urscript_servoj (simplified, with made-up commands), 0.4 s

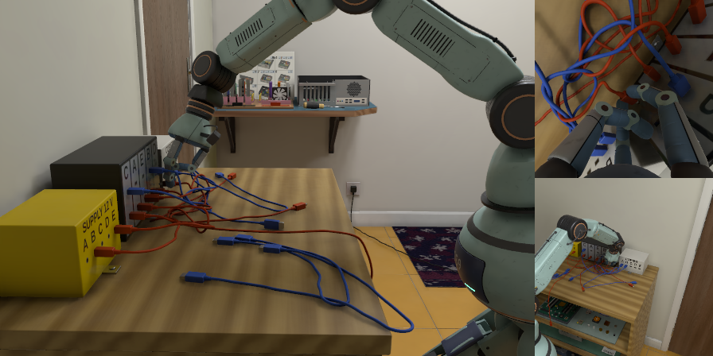R joints 18 37 77 35 46 -48, 629 -109 863, 34 28 -90, 92 9 37, 19, tips 0 28 100, 14 5 145, -9 2 142. Torso joints 185. Base. Camera 405 944 1160, 2 -96 -26, -100 -2 -1
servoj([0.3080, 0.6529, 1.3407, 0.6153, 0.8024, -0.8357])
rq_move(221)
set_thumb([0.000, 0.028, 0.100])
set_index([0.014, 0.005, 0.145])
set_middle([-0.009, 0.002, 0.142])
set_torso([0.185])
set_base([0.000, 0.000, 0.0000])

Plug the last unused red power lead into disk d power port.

servoj([0.3074, 0.6521, 1.3542, 0.6543, 0.7633, -0.8809])
rq_move(248)
set_index([-0.007, 0.000, 0.133])
set_middle([0.008, 0.001, 0.133])
set_base([0.000, 0.000, 0.0001])
